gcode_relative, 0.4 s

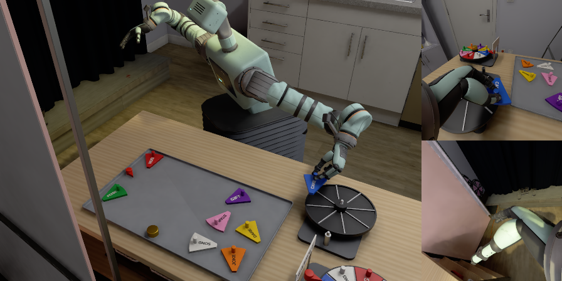R 470 -287 211, 61 68 -42, 58 -74 -34, 81, tips 13 -10 103, 18 89 104, 3 90 105. L 193 695 114, 63 -27 -73, -30 -95 8, 1, tips 13 -29 105, 15 -47 106, 5 -38 53. Base. Camera 824 1358 881, -33 -74 -59, -91 42 -2

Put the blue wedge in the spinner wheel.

T2 G91 G1 X-72.9 Y27.4 Z-2.8 A-1.3 B1.4 C-8.9 S0.0
